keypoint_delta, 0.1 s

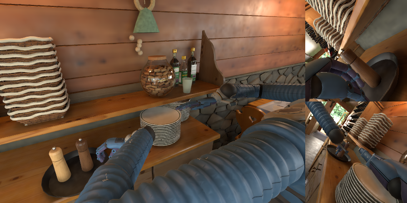R 234 427 726, -40 90 -19, -92 -40 1, 31, tips 62 120 84, 27 161 111, 4 173 117, -18 163 112. L -237 522 554, -50 87 0, 87 50 -1, 26, tips 15 -21 144, 23 -62 142, 6 -62 142, -11 -62 138. Camera 1558, -1 39 92, 100 4 0

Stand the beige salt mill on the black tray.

R500500500496498500504502500t500500500i500500500m500500501r500500500 L500505500504502501496498501t500501500i500500500m500500501r500500500
